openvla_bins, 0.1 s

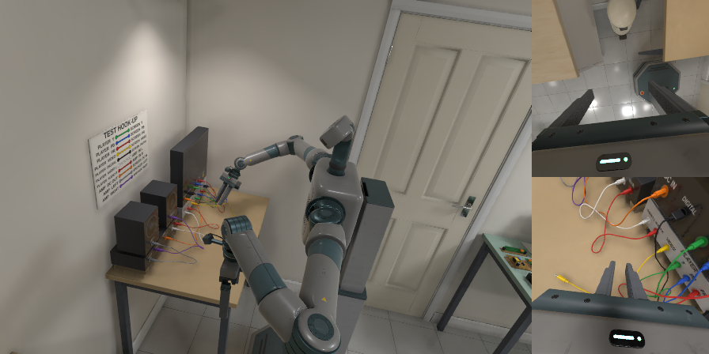R -274 145 1865, -49 87 2, -70 -41 58, 25. L -113 372 1003, -13 88 46, 16 -44 88, 128. Base. Camera 1918, 13 -88 -46

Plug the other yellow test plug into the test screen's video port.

138 132 127 131 106 117 49 128 128 128 128 128 128 255 128 128 128
